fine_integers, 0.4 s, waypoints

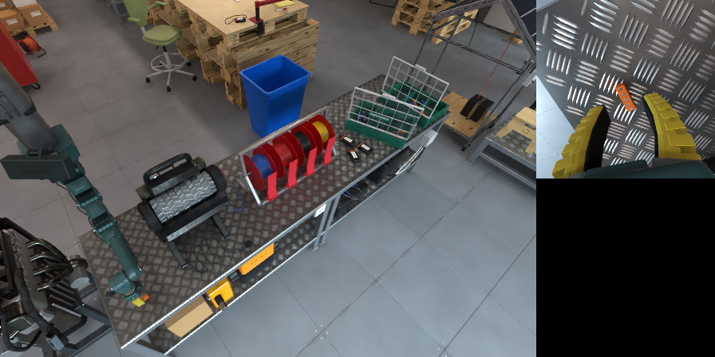R 540 -44 58, 0 0 -100, -99 12 0, 49. Base. Camera 1233 211 1492, -48 38 -79, 63 78 0
54021,-4436,5812,20798,-23521,-70,4890,0,0,0

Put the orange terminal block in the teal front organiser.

54021,-4082,3131,22591,-21815,83,4815,2,12,0
